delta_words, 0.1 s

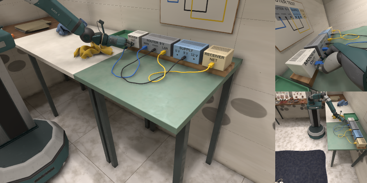R -62 362 1005, 59 47 66, 75 -1 -66, 3, tips 14 34 124, 16 58 125, 7 46 62. Base. Camera 417, -4 56 83, 100 7 0

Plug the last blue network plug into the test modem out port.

R right 6 away 9 tipaway 0 close 3t505526489i506471485m500500500 B500500500
